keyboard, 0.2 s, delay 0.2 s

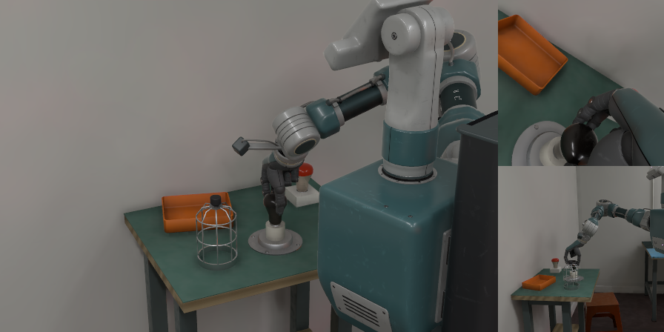R 45 769 1515, 1 100 0, -21 0 98, 40, tips 13 19 124, 24 74 125, 5 74 125, -10 41 58, -21 41 53. Camera 862, 0 41 91, 100 1 0

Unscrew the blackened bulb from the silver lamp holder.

> q18 x15 little 0 1 -1
